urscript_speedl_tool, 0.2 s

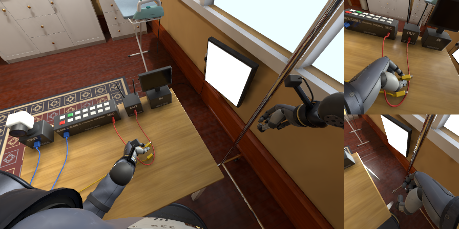R 283 446 279, -53 85 -2, 51 34 79, 11, tips 17 28 106, 17 66 108, 6 43 74, -10 40 66, -22 39 59. L -137 648 293, 55 73 41, 73 -17 -67, 0, tips 14 -35 125, 16 -56 126, 7 -45 63, -10 -42 56, -22 -42 51. Base. Head 12 53. Camera 1449, -2 80 59, 100 2 0

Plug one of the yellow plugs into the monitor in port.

speedl(in_tool([0.000, 0.000, 0.000, 0.00, 0.00, 0.00]), a=5) # right
rq_move(225) # right
set_thumb([0.000, 0.000, 0.000]) # right
set_index([0.000, 0.000, 0.000]) # right
set_middle([0.000, 0.000, 0.000]) # right
set_ring([0.000, 0.000, 0.000]) # right
set_little([0.000, 0.000, 0.000]) # right
speedl(in_tool([0.079, -0.006, 0.013, -0.14, 0.30, -0.59]), a=5) # left
rq_move(255) # left
set_thumb([0.000, 0.000, 0.000]) # left
set_index([0.000, 0.000, 0.000]) # left
set_middle([0.000, 0.000, 0.000]) # left
set_ring([0.000, 0.000, 0.000]) # left
set_little([0.000, 0.000, 0.000]) # left
set_base([0.000, 0.000, 0.00])
set_head([0.00, 0.00])
